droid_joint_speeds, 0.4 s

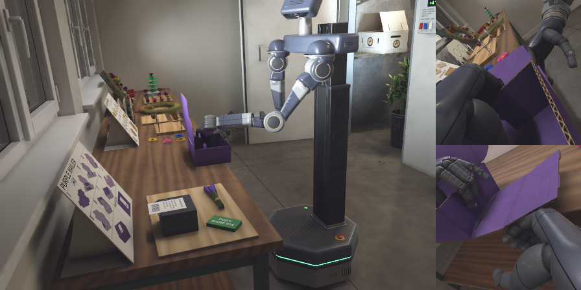R joints 30 4 16 72 71 -86 -29, 423 -235 726, 9 90 -42, 100 -9 2, 39, tips 15 19 124, 21 74 126, 4 73 125, -13 75 122, -27 76 109. L joints -13 46 -22 42 74 -67 -80, 519 -154 777, -2 -38 -93, 4 92 -38, 40, tips 15 10 123, 20 -46 117, 5 -43 114, -10 -39 109, -32 -88 109. Torso joints 529. Base. Camera 932 1650 1346, -24 -92 -30, -96 27 -7

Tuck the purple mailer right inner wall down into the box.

[-0.13, -0.11, -0.11, 0.69, -0.13, 0.10, 0.12, 0.58, 0.000, 0.000, 0.000, -0.001, 0.002, -0.003, 0.000, 0.000, 0.000, 0.000, 0.000, 0.000, 0.000, 0.000, 0.000, 0.00, 0.00, 0.00, 0.00, 0.00, 0.00, 0.00, 0.76, 0.000, 0.000, 0.000, -0.002, 0.017, -0.006, 0.000, 0.000, 0.000, 0.000, 0.005, -0.003, 0.000, 0.000, 0.000, 0.000, 0.000, 0.000, 0.000]
